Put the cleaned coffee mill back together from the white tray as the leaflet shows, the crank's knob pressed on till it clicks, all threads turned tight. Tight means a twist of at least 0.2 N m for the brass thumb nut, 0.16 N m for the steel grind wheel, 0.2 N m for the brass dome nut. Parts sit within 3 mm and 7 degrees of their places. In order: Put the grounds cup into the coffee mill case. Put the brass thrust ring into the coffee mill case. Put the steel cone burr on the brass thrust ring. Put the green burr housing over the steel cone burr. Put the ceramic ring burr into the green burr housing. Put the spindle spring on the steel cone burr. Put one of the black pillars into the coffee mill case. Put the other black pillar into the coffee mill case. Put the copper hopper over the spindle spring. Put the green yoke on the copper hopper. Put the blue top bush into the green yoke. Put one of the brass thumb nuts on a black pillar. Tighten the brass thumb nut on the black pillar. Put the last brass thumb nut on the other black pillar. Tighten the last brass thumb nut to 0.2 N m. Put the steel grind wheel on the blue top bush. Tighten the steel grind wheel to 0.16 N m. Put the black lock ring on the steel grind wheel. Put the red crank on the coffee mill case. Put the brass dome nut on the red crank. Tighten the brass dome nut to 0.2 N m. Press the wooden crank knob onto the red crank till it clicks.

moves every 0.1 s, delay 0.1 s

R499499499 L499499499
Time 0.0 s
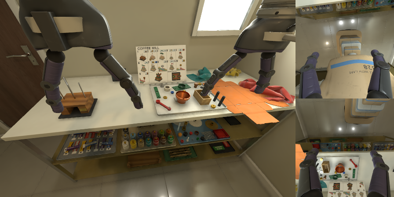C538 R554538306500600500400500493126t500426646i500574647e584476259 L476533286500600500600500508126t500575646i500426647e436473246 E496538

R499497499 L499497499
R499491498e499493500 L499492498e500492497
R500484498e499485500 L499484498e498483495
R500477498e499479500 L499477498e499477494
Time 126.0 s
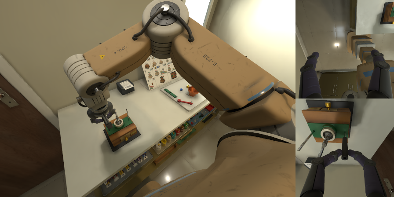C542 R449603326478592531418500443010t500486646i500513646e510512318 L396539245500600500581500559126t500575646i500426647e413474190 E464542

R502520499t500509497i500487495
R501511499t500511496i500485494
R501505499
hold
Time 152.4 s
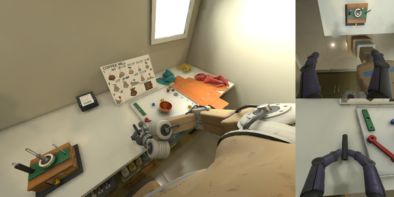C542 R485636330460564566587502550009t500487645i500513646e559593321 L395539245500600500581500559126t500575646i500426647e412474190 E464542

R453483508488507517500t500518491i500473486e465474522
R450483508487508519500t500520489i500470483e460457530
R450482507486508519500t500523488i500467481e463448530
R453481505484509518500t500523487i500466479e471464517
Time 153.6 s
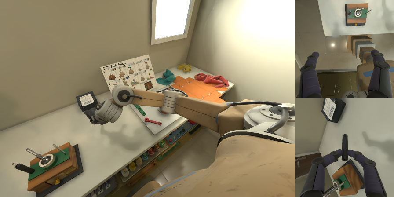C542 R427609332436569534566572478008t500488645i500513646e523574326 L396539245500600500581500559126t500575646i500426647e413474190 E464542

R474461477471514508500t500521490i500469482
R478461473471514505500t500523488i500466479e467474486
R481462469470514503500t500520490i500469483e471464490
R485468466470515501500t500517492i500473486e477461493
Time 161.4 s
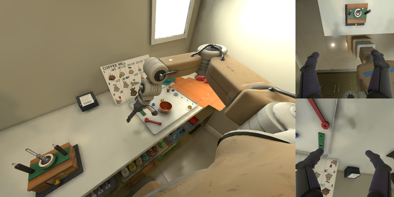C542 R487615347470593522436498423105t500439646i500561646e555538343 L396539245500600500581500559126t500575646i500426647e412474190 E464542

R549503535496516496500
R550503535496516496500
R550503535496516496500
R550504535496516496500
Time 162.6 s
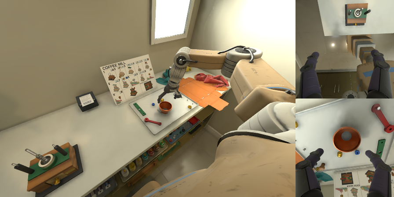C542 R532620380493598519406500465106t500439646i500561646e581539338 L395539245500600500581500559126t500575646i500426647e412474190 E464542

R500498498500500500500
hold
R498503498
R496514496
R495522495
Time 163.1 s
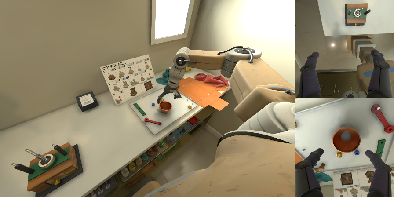C542 R532621379493598519406500465106t500439646i500561646e580539339 L395539245500600500581500559126t500575646i500426647e412474190 E464542

R497526497500499500500
R499522498
R500517499500500500500
R500508499
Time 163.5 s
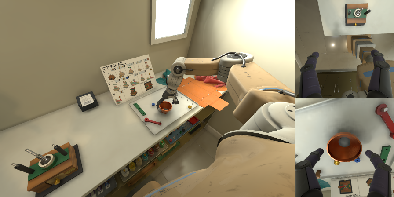C542 R531632378493598518407500464106t500439646i500561646e578544339 L395539245500600500581500559126t500575646i500426647e412474190 E464542

R500503498
R500499498
hold
hold
hold
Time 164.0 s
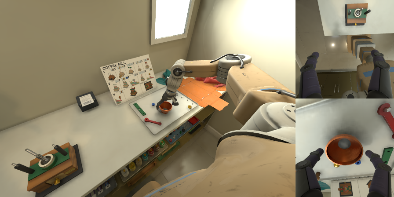C542 R531633378493598518407500464106t500439646i500561646e578545339 L395539245500600500581500559126t500575646i500426647e412474190 E464542

hold
R498498498
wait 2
R500498499
hold
Rt500505500i500496500
Rt500509501i500497501
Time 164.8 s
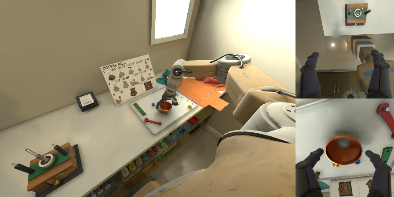C542 R531633378493598518407500464104t500439646i500560646e578545339 L395539245500600500581500559126t500575646i500426647e412474190 E464542

Rt500509501i500488501
Rt500505500i500495500
Rt500499500i500497500
Rt500507501i500487501
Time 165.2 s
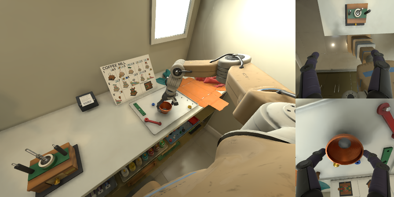C542 R531633378493598518407500464090t500446646i500553647e578545339 L395539245500600500581500559126t500575646i500426647e412474190 E464542

Rt500517501i500473499
Rt500525498i500465495
Rt500525497i500465494
R500495499t500525497
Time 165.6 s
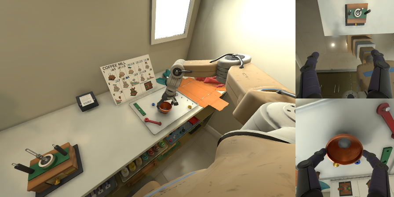C542 R530633378493598518407500464085t500448647i500549647e578545339 L395539245500600500581500559126t500575646i500426647e412474190 E464542

R500491498
R498487498
R496486497
R487479494500498500500
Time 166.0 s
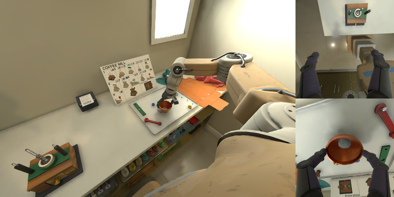C542 R530630378493598518406500465085t500448646i500550647e578544339 L395539245500600500581500559126t500575646i500426647e412474190 E464542

R479469490500497500500t500523498i500467495
R472461487500497500500e482476504
R468457486500497500500t500522499i500468496e476466504
R473462488500497500500e477467502
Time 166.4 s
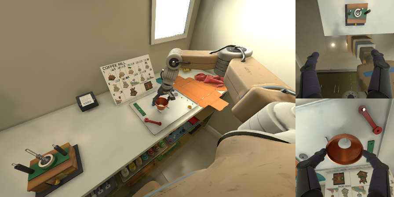C542 R519616374492598518408499461085t500448646i500550647e572535341 L395539245500600500581500559126t500575646i500426647e412474190 E464542

R480471490t500521499e481474500
R490484494t500523498i500467495
R496493497500499500500i500466495
hold
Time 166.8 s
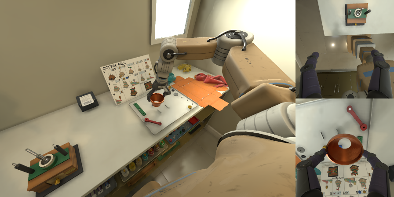C542 R514608372492598518409500459085t500448646i500550647e568527341 L396539245500600500581500559126t500575646i500426647e412474190 E464542

Rt500522498i500468495
hold
hold
Rt500521499i500470496
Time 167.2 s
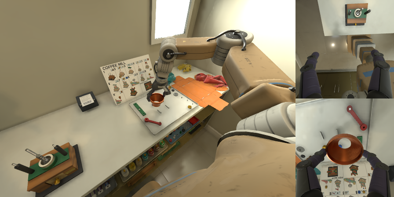C542 R514608372491598518409500458085t500448646i500550647e568527341 L396539245500600500581500559126t500575646i500426647e412474190 E464542

R501499498
Rt500519499i500472497
Ri500473497
Rt500518499
hold
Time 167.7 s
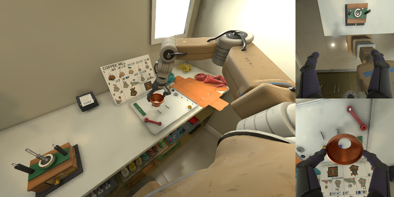C542 R514609372491598518409500458085t500448646i500550647e568528341 L396539245500600500581500559126t500575646i500426647e412474190 E464542

B499501503
B494506515
B486513532
B479518549
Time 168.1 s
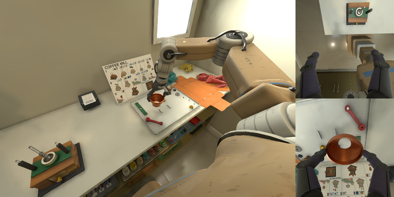C542 R514609371491598518409499459085t500448646i500550647e569527339 L395539245500600499581501559126t500575646i500426647e411474190 E464542

B475522560
B474523561
B476521556
B482516543
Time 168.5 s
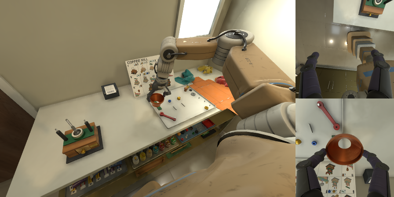C542 R514608372491598518409500458085t500448646i500550647e571527341 L396539245500600500581500559126t500575646i500426647e412474193 E464542

B490510525
B497505514
B502506519
B504511535
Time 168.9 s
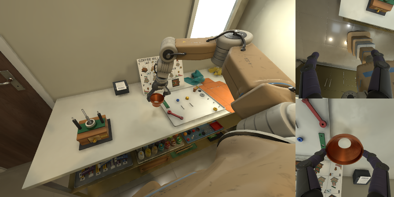C542 R514609372492598518409500459085t500448646i500550647e568528341 L395539246500600500581500559126t500575646i500426647e412474192 E464542

B505516551
B506519560
B507519562
B506517554
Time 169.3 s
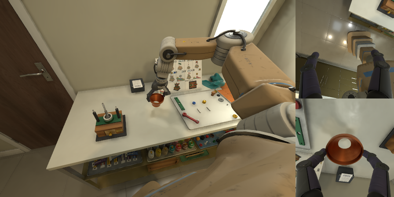C542 R513608371491598518409500458085t500448646i500550647e571527339 L395539245500600500581500559126t500575646i500426647e412474192 E464542

B504513540
B502507522
hold
hold
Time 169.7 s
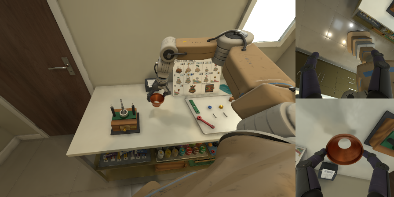C542 R514608372492598518409500459085t500448646i500550647e569527341 L396539245500600500581500559126t500575646i500426647e413474190 E464542

hold
hold
hold
hold
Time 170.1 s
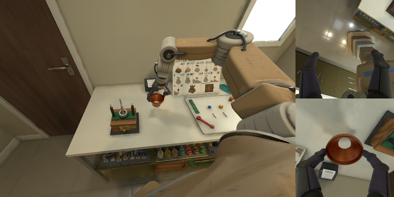C542 R514609372491598518409500458085t500448646i500550647e568528340 L396539245500600500581500559126t500575646i500426647e412474190 E464542

hold
hold
R488489494500499500500e487490500
R474478489500497500500e476477498
R460467483500495500500e464463493
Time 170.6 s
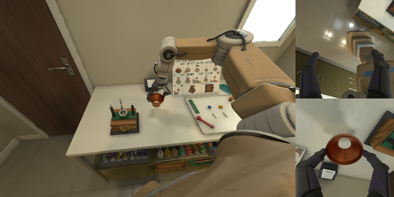C542 R512608371491598518409499458085t500448646i500550647e566526340 L395539245500600500581500559126t500575646i500426647e412474190 E464542

R455462480500495500500e459464490
R453460480500495500500e457469487
R451459480500494500500e455470483
R451459480500494500500e453474480
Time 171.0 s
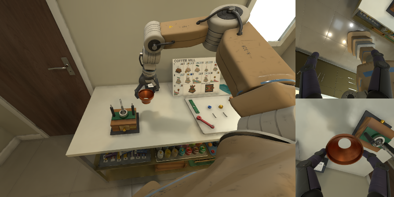C542 R495593364490598517412500452085t500448646i500550647e552512337 L396539245500600500581500559126t500575646i500426647e412474190 E464542

R452459479500495500500e453478477
R452461479500495500500e453479471
R454464480500495500500e453482468
R466484485e465496479
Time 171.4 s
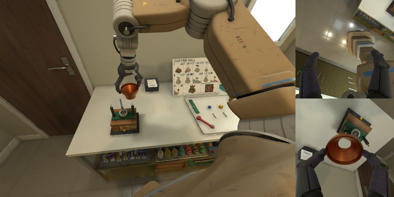C542 R472575355490598516417500444085t500448646i500550647e528500323 L396539245500600500581500559126t500575646i500426647e412474190 E464542

R480503490500498501500e479506493
R493509496e491507500
hold
hold
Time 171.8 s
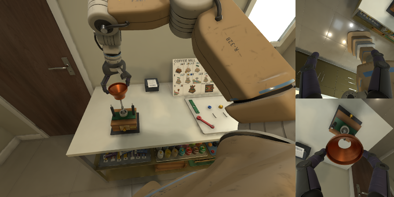C542 R464575352489598516418500442085t500448646i500550647e523501322 L396539245500600500581500559126t500575646i500426647e413474190 E464542

hold
R501498499
hold
R501504499
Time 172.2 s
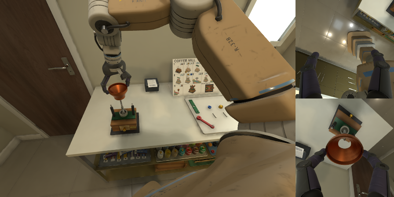C542 R464575352488598516418500442085t500448646i500550647e523501322 L396539245500600500581500559126t500575646i500426647e412474190 E464542

R501512499
R501518500
R501521500499500499500
R501521500
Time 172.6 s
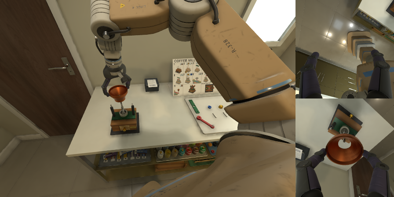C542 R463580352488598516418500442085t500448646i500550647e523503323 L396539245500600500581500559126t500575646i500426647e412474190 E464542

R501522499
R501522499
R502521499
R502515499
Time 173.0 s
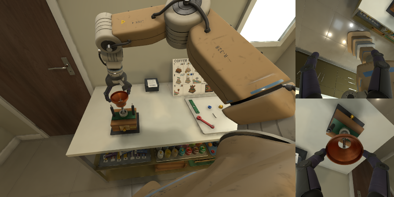C542 R463590352489598515418500442085t500448646i500550647e522509326 L396539245500600500581500559126t500575646i500426647e413474190 E464542

R501507499
R501500499
hold
hold
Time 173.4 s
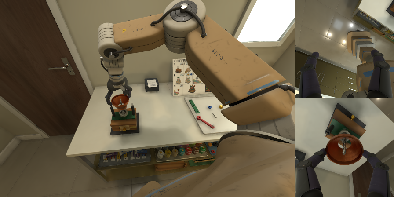C542 R463594352489598515418500442085t500448646i500550647e522511327 L396539245500600500581500559126t500575646i500426647e413474190 E464542

hold
hold
R502498500
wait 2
R502498499
hold
R502500499
R502508499
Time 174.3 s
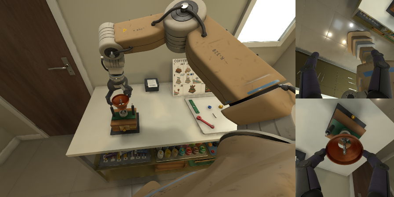C542 R464594352489598515418500442085t500448646i500550647e522511328 L396539245500600500581500559126t500575646i500426647e412474190 E464542

R502517499
R502522499
R501522500
R501519499
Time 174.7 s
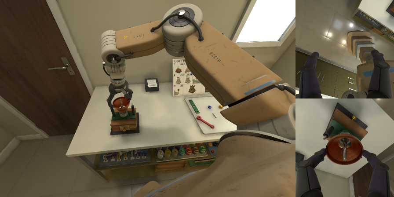C542 R464601352489598515418500442085t500448646i500550647e522515329 L396539245500600500581500559126t500575646i500426647e412474190 E464542

R501513499
R501508499e498504500
R501507499
hold
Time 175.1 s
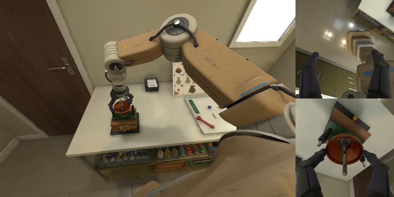C542 R464608352489598515418500442085t500448646i500550647e521519330 L396539245500600500581500559126t500575646i500426647e413474190 E464542

hold
R501498499
hold
Rt500514500i500480499
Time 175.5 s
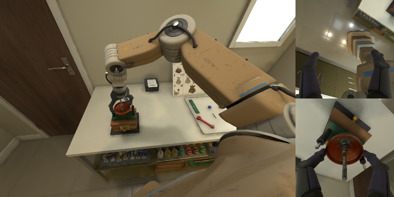C542 R464609352489598515418500442085t500448646i500550647e521519330 L396539245500600500581500559126t500575646i500426647e413474190 E464542

Rt500505500i500493500
Rt500499500i500501500
Rt500497500i500503500
Rt500495500i500505500
Rt500493500i500507500
Rt500496500i500505500
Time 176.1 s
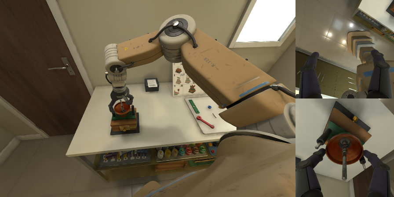C542 R464609352489598515418500442094t500443646i500554647e521519330 L396539245500600500581500559126t500575646i500426647e412474190 E464542

hold
R502497499t500501500
R502484499
R501469499
R501456499
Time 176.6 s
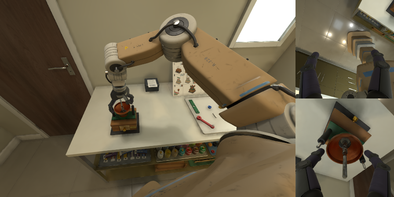C542 R464606352489598515418500442100t500441646i500558647e521518330 L396539245500600500581500559126t500575646i500426647e413474190 E464542

R501451499
R501456499
R501466499500500500500
R501480499
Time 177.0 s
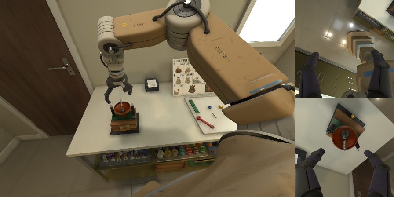C542 R464589352489598515418500442100t500441646i500558647e523508326 L396539245500600500581500559126t500575646i500426647e412474190 E464542

R502492499
hold
hold
hold
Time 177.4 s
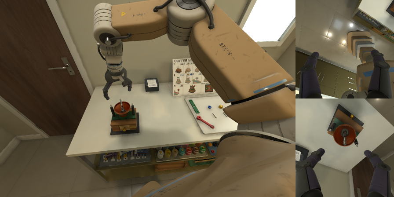C542 R464584352489598515418500442100t500441646i500558647e523506325 L396539245500600500581500559126t500575646i500426647e412474190 E464542

hold
R516505504500502500500t500512500i500490500e510500506
R532510509499504500500e524501514
R547515514498506499500t500510500i500489500e536505519
R556519517497507499500t500505500i500489500e542509521
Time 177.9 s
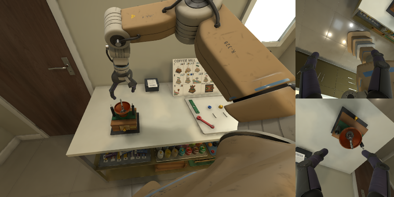C542 R472587355490598515416500445082t500451646i500550647e529506328 L396539245500600500581500559126t500575646i500426647e413474190 E464542

R560521518497508499500t500503500i500489500e545511519
R561520517497508499500t500504500i500489500
R560520517498507498500t500506500i500488500
R559520517498507498500t500508500i500488500
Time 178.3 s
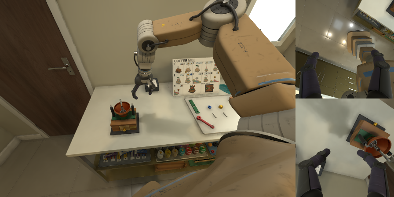C542 R496596362492599512411498455065t500456646i500538647e548510335 L396539245500600500581500559126t500575646i500426647e412474190 E464542

R560520517497508498500t500511500i500487500
R560520517497508498500t500512500i500494500
R559520517498508498500t500512500i500494500
R559520518498507499500t500502499i500494498
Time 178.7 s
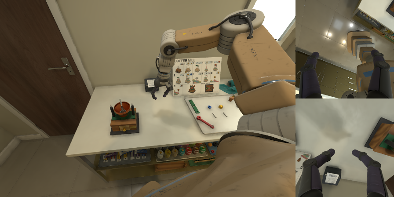C542 R521605370496600508406499465040t500469646i500526647e566516338 L396539245500600500581500559126t500575646i500426647e412474190 E464542

R559520517498507499500t500508498i500483495
R558519517498507499500t500504499i500495498e529524497
R559519517499506499500t500512497i500488496e524524497
R560520517499506499500t500500501i500505502e520520496
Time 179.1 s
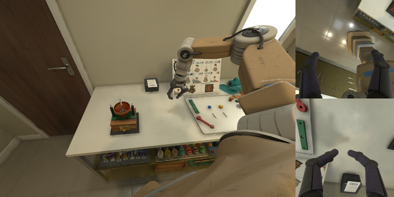C542 R545614378497600505403499475022t500477645i500515644e580525337 L395539245500600500581500559126t500575646i500426647e412474190 E464542

R559520517498506498500i500508503e512518498
R558519517498507498500t500496502e505519501
R557519516499507499500
R555518516499506499500
